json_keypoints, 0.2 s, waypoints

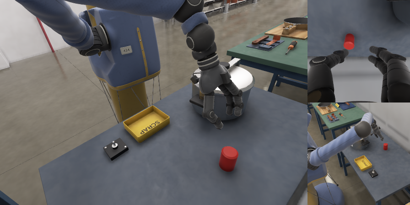R 852 -16 932, 40 12 -91, -14 99 7, 58, tips 0 -41 176, 15 40 178, -15 40 178. Base. Camera 1106 -405 1322, -72 37 -59, 52 85 -10
{"arm": {"points": [804.9, -30.5, 1041.0, 857.7, -54.2, 928.9, 847.0, 22.6, 934.6], "thumb": [0.0, -40.5, 176.0], "index": [15.2, 39.5, 178.3], "middle": [-15.2, 39.9, 177.9]}, "base": [0.0, 0.0, 0.000]}

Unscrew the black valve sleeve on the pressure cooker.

{"arm": {"points": [728.3, 12.5, 1095.3, 777.6, -4.8, 980.4, 777.4, 72.1, 995.4], "thumb": [0.0, -39.9, 176.0], "index": [15.2, 39.4, 178.4], "middle": [-15.2, 39.7, 178.0]}, "base": [-0.2, 0.1, 0.000]}
